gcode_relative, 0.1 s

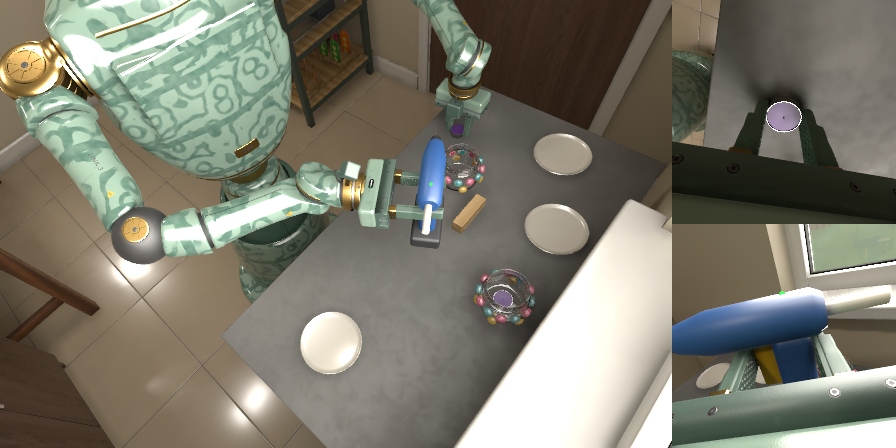R 568 175 1036, 73 69 0, 69 -73 0, 51. L 345 455 818, -1 0 -100, 94 33 -1, 34. Base. Camera 852 -113 1625, -50 19 -84, 57 81 -16

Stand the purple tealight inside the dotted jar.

T1 G91 G1 X0.0 Y0.0 Z0.0 A0.0 B0.0 C0.0 S49.4
T2 G91 G1 X0.4 Y0.2 Z4.8 A-0.1 B0.1 C-0.3 S31.6
